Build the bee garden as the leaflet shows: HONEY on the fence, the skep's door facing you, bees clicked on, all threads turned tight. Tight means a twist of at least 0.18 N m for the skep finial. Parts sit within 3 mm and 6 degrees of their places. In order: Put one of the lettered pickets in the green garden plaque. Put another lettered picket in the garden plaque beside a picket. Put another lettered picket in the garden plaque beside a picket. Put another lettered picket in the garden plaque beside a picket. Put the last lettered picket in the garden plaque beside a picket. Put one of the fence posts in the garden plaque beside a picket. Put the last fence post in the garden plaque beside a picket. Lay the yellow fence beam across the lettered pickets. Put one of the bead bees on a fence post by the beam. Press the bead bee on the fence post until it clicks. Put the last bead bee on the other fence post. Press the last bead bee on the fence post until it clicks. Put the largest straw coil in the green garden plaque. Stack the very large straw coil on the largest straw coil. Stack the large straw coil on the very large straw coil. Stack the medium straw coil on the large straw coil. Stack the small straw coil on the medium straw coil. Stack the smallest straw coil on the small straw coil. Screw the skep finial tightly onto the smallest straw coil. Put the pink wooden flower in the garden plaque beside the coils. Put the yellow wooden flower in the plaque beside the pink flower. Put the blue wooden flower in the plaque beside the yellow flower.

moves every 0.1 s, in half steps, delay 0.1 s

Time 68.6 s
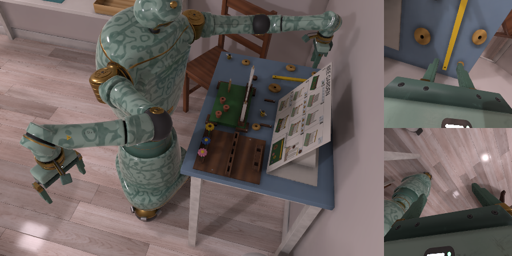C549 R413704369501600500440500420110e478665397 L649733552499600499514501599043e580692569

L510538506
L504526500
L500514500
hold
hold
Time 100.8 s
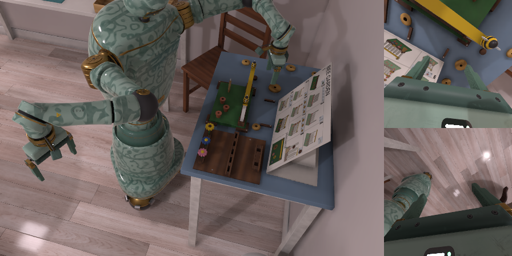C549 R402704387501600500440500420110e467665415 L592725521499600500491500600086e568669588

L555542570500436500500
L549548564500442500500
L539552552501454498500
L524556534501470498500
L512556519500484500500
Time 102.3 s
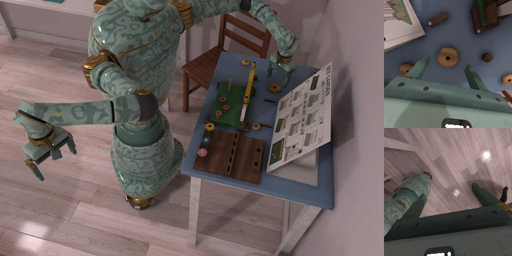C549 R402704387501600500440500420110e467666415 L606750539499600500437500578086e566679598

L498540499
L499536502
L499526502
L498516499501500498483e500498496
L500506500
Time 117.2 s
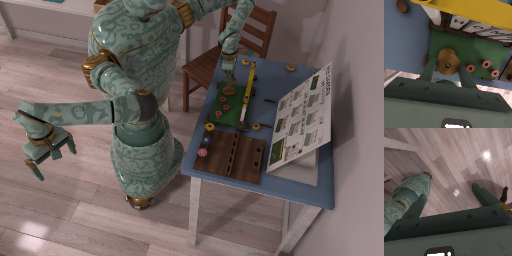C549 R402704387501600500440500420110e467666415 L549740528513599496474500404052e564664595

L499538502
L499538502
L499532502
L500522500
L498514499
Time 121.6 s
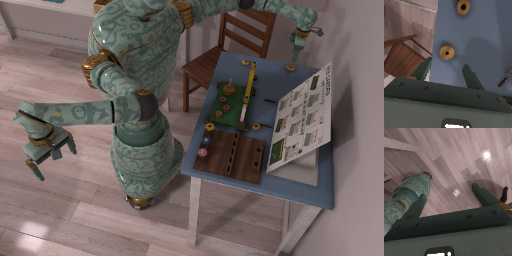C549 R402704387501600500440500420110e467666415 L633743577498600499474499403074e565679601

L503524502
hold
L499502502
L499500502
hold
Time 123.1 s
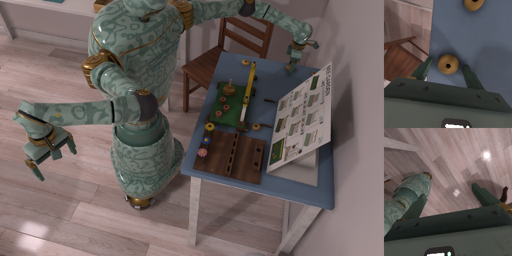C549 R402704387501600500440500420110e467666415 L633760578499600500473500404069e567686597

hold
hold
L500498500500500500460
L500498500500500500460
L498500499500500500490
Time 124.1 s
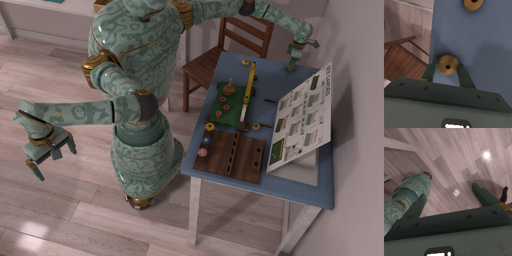C549 R402704387501600500440500420110e467666415 L633757578499600500473500404047e566685598

L451420472
L432422462e474462550
L419430452
L414434449
L413436451
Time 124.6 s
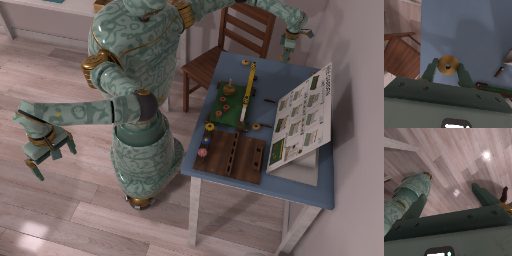C549 R402704387501600500440500420110e467666415 L616737568500600500473500404047e560676611

L411434450
L412434448
L412436448
L410438447
L409440446e499458486
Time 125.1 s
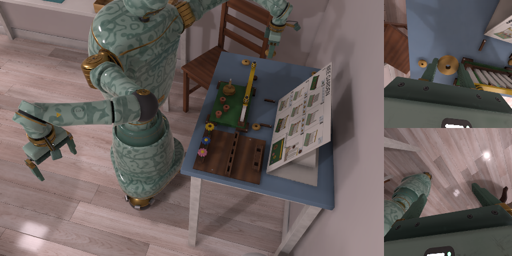C549 R402704387501600500440500420110e467666415 L593719554500600500473500404047e556672616

L407448445e501458482
L402466442e504462477
L400490441
L400514441
L404538446
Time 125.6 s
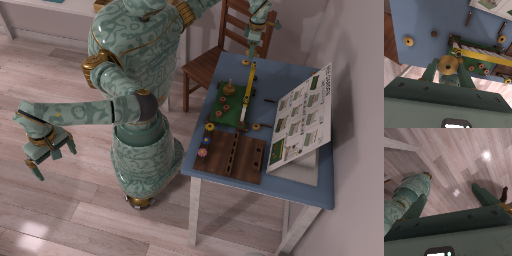C549 R402704387501600499440500420110e467666415 L566711538500600501473501404047e557662610

L420560455
L437574465
L458572476
L477560487
L490544494
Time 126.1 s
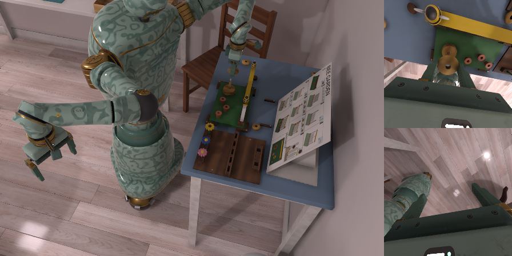C549 R402704387501600500440500420110e467666415 L550728529499600501473501404047e562661599

L495526497
L496510500
hold
hold
hold
L500502500
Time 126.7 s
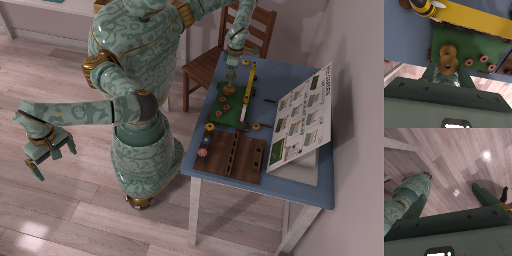C549 R402704387501600500440500420110e467666415 L549733528499600501473500404047e564664597

L500506500
L499512502499500502500
L499514502
L500514500
L498514499
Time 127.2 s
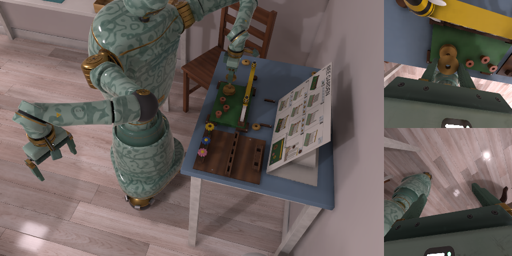C549 R402704387501600500440500420110e467666415 L549736528498600500473500404047e564665597

L497516501
L499516502
L502520501
L500526500
L497534501
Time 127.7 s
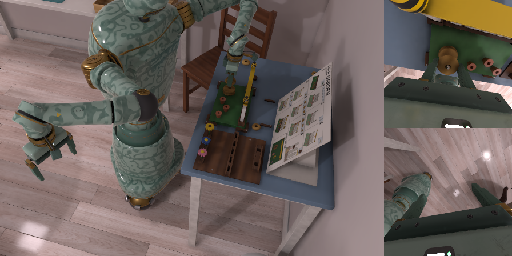C549 R402704387501600500440500420110e467666415 L549741528498600501473500404047e565668596

L499538502
L500530500
L500518500
L497510501
L499506502
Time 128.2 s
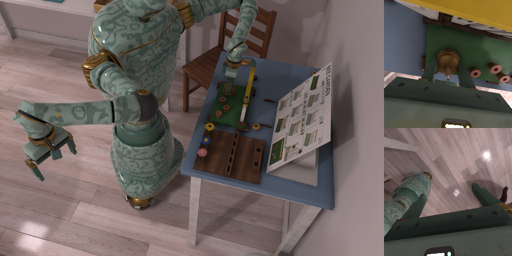C549 R402704387501600500440500420110e467666415 L549749528498600500473500404047e566672595

L499504502
hold
hold
hold
L500500500500500500519
hold
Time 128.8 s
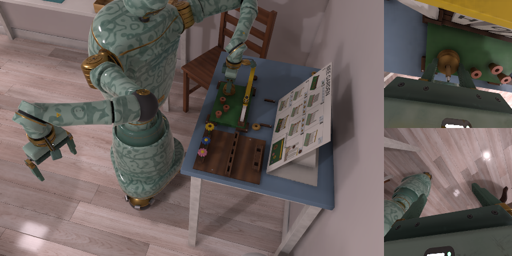C549 R402704387501600500440500420110e467666415 L549749528498600500473500404048e566673595

hold
hold
L499492502
L499476502
L502454508
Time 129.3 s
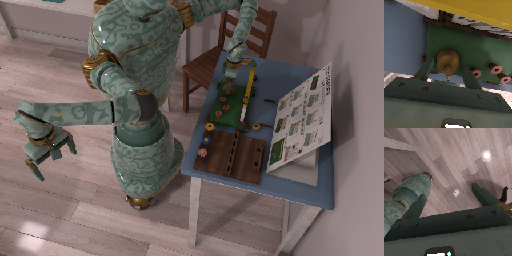C549 R402704387501600500440500420110e467666415 L549748528498600501473500404066e566672595

L508430518
L518426538
L529440562
L538464583502498501503
L545488599
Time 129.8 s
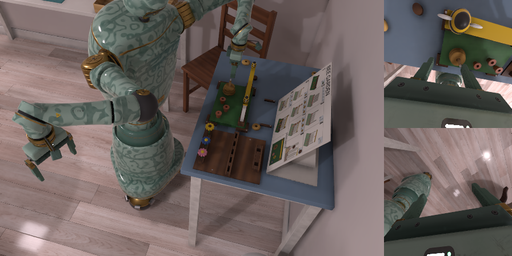C549 R402704387501600500440500420110e467666415 L554732539498600500473499404066e560669608

L548504605503500499500
L549512608
L549512608
L547512607
L547518604e439560539
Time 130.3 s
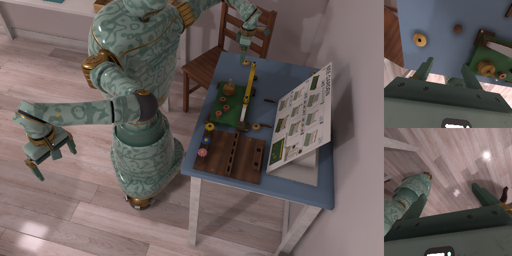C549 R402704387501600500440500420110e467666415 L567733567498600499473499404069e542686632

L543526598502500497500e445556529
L535536577e458542518
L522550551e472530509
L512550527e484516505
L505536512e491504504
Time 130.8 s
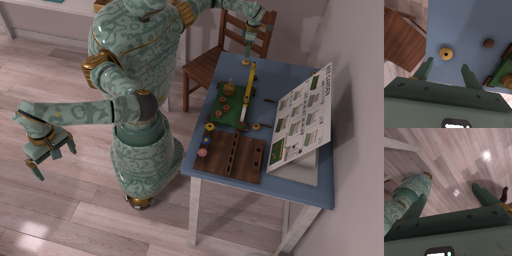C549 R402704387501600500440500420110e467666415 L576743587499600499473499404069e529699640

L502520505
hold
hold
hold
L500506500
L498516499
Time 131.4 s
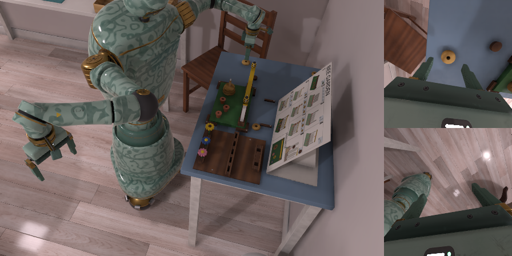C549 R402704387501600500440500420110e467666415 L576747588499600500473500404069e528700640

L498528499e498490503
L497536501e501482503
L497538501e502486501
L500536500e502490501
L500528500e505490498
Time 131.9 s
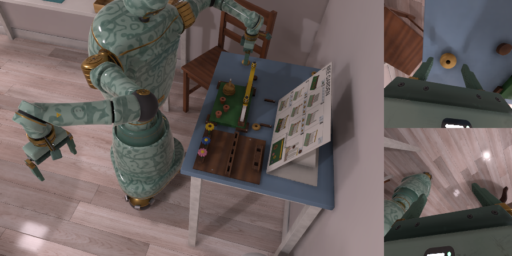C549 R402704387501600500440500420110e467666415 L576755587499600500473500404069e528697641

L500516500500500500484e502494501
L500506500e503494499
Le502490501
hold
L500500500500500500460
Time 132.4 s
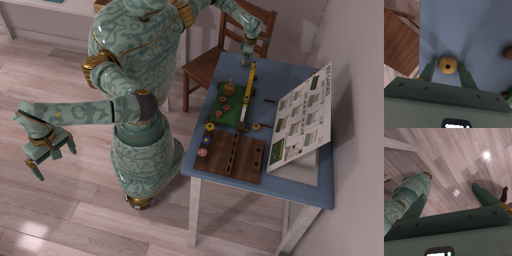C549 R402704387501600500440500420110e467666415 L576760587499600500473500404053e529695640

L500500500500500500460
L497500501500500500490
L497500501500500500490
L500498500500500500490
L498486499
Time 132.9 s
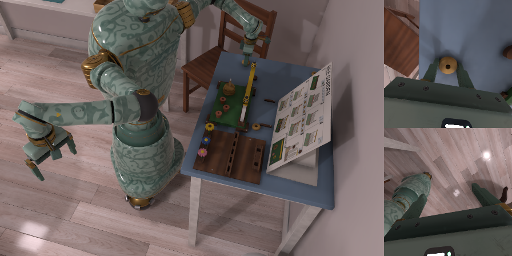C549 R402704387501600500440500420110e467666415 L576760587499600500473500404042e529695641

L497468494
L488448477
L479434456
L468438434
L461448414
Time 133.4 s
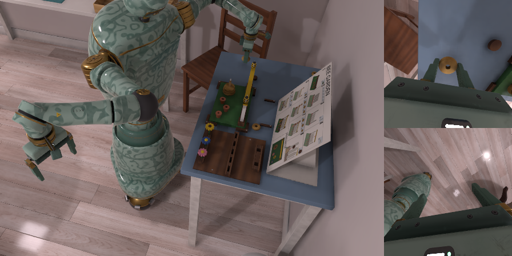C549 R402704387501600499440500420110e467666415 L574749582500600500473500404042e530692640

L457452405
L454456403
L453458404
L455456405e569452431
L456456404e567442418
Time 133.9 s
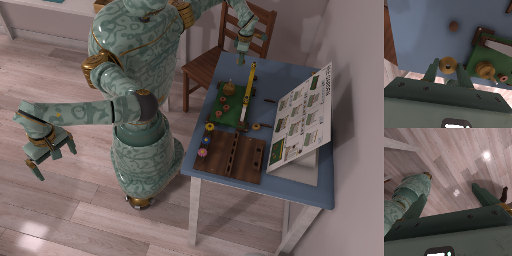C549 R402704387501600499440500420110e467666415 L562736558500600501473501404042e547683628

Re498500499 L456458404e557438411
L460466413
L464478425
L472504443
L482526462
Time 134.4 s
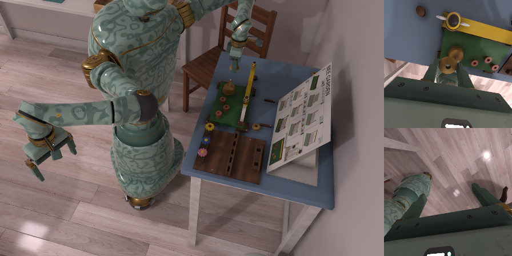C549 R402704387501600500440500420110e467666415 L551727534500600502473502404042e562668604

L490530481
L495524493
hold
L500502500
hold
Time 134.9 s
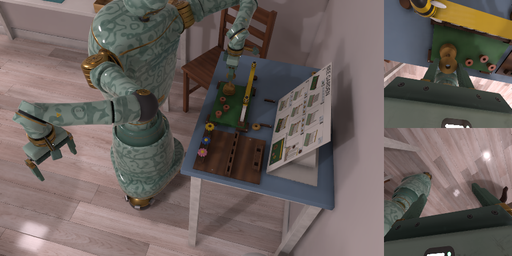C549 R402704387501600500440500420110e467666415 L549733528499600501473501404042e565669598

L500500500
hold
L500502500
L500506500
L500510500
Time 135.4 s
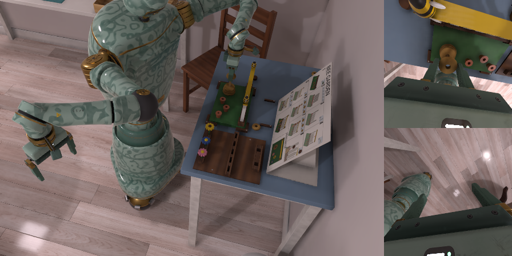C549 R402704387501600500440500420110e467666415 L549733528499600501473501404042e565669598

L500514500
L500514500
L500514500
L499514502
L499516502
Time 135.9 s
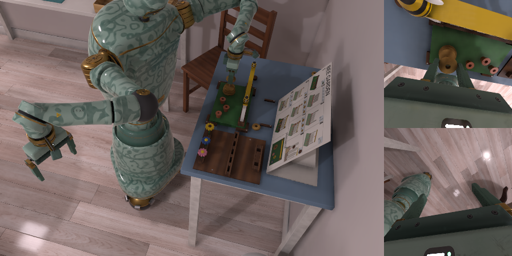C549 R402704387501600500440500420110e467666415 L549737528499600501473501404042e565671597

L499522502
L500526500
L500526500
L500524500
L498518499
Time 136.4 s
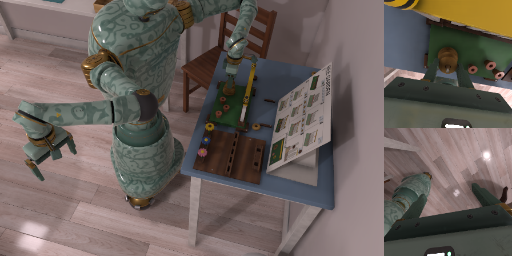C549 R402704387501600500440500420110e467666415 L549744528499600501473501404042e566675596

L499512502
L499506502
L500504500
hold
hold
hold
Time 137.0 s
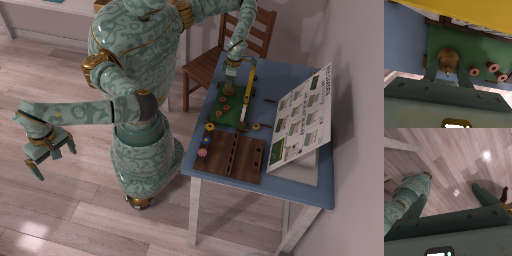C549 R402704387501600500440500420110e467666415 L549746528499600501473501404042e567676596

L500500500
hold
hold
hold
L500500500500500500518
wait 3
L499494502
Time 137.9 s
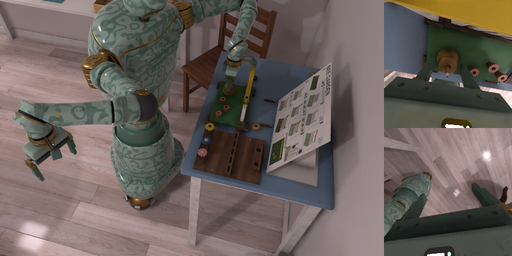C549 R402704387501600500440500420110e467666415 L549746528499600501473501404060e567676596

L498480499
L501458494499496502500
L507432483499492502500
L515414469501488503500
L526412450502480504500
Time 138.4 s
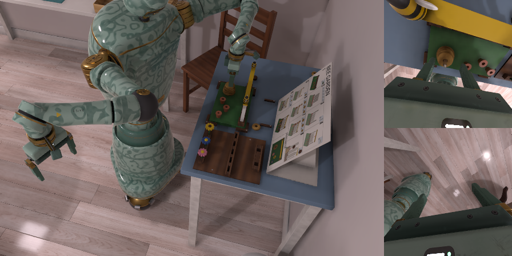C549 R402704387501600499440500420110e467666415 L550735525498600500478500403060e566672596

L536418433502474505500
L540426421501470507500
L543438416501468507500
L547454409501464507500
L547476405499462506503
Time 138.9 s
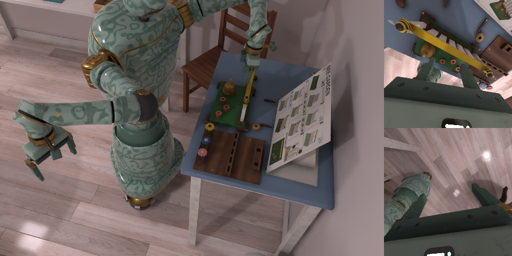C549 R402704387501600499440500420110e467666415 L561715505492600501505501400060e566658579

L547502405496462507500
L545532413496466507500
L540564426498472503500
L531588442497478501500
L520602461497484501500
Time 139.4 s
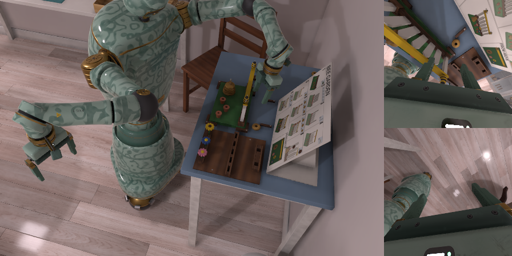C549 R402704387501600499440500420110e467666415 L573722481485599497536502407063e565661555

L512602479497490501500
L507588492
L504568498497498498500
L500546500
L499526502
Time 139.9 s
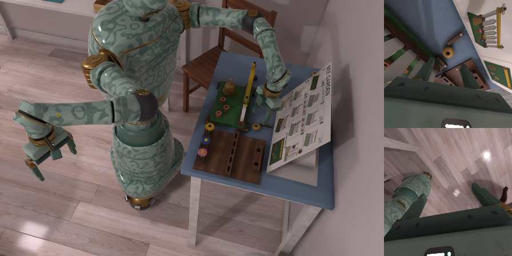C549 R402704387501600500440500420110e467666415 L575745476485599494542501409063e566675548

L499510502
hold
hold
L499506502
L499514502
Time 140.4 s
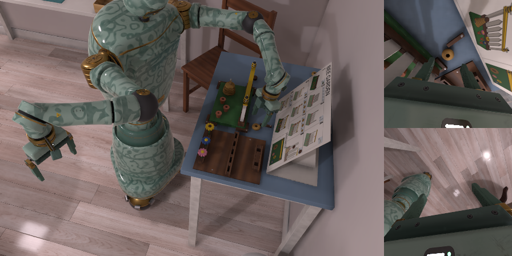C549 R402704387501600500440500420110e467666415 L575747476485599494542500409063e567677548

L496526502
L496536502
L497540501
L500538500
L498528499
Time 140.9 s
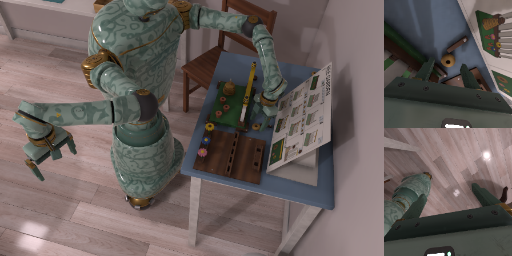C549 R402704387501600500440500420110e467666415 L575756476485599494542501409063e567681548

L500514500500500500483
L499506502
hold
hold
L500500500500500500460
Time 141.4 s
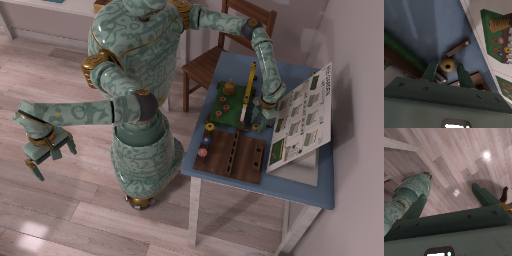C549 R402704387501600500440500420110e467666415 L575759476485599494542501409046e567684547

L500500500500500500460
L497498501500500500490
L499498502500500500490
L500496500500500500490
L500484500
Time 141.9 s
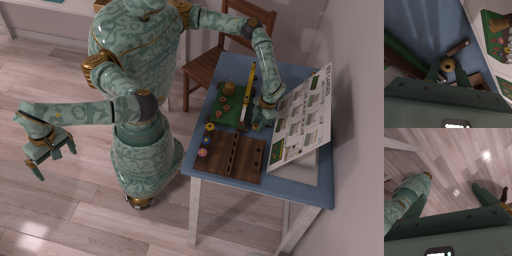C549 R402704387501600500440500420110e467666415 L575759476485599494542501409036e567684547

L500466500
L499438502
L497414505
L493398512500504500500e498436515
L490392522500508500500
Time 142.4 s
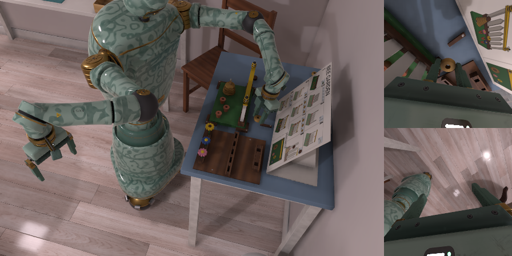C549 R402704387501600500440500420110e467666415 L574744477485599494541500409036e567677549

L483392534502514501500
L476400546502518501500
L466422564502524501500
L459448580502532501500
L454474594502536501500
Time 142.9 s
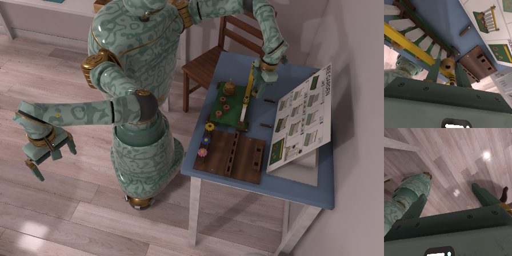C549 R402704387501600500440500420110e467666415 L568719490485599496525500403036e566661561

L449492602502538501500
L448506604503540502500
L447514601503540502500
L451528594502538501500
L457540584502532501500
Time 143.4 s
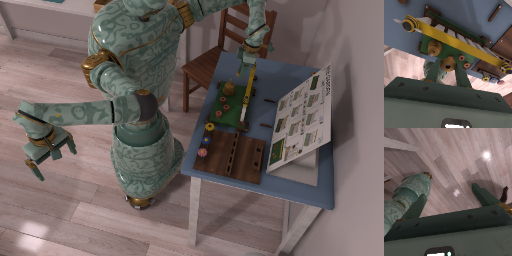C549 R402704387501600500440500420110e467666415 L554719517485599501489500401036e566661586

L469552558503522502500
L483554534502514501500
L491544516
L496526507
L498512503
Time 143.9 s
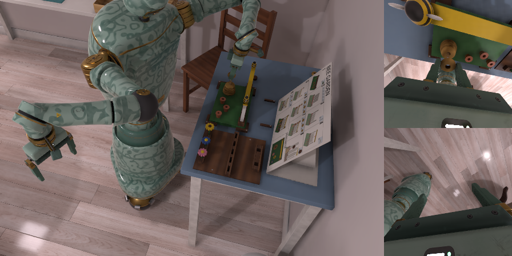C549 R402704387501600500440500420110e467666415 L549731528485599505474500403036e565670597

hold
hold
hold
L500502500501500503500
L500506500
L499512502
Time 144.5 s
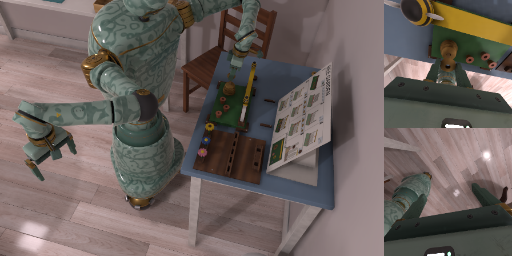C549 R402704387501600500440500420110e467666415 L549733528484599505474500403036e565671597

L499514502
L497514501
L498514499
L500516500
L499516502
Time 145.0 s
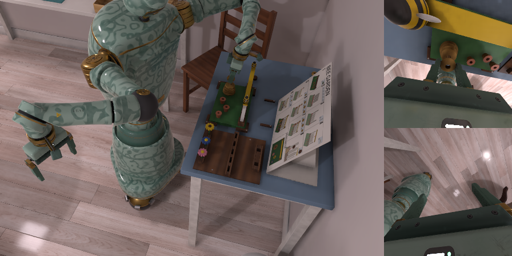C549 R402704387501600500440500420110e467666415 L549736528484599505474501403036e566673596

L499520502
L500524500
L500520500
L500512500
L499506502
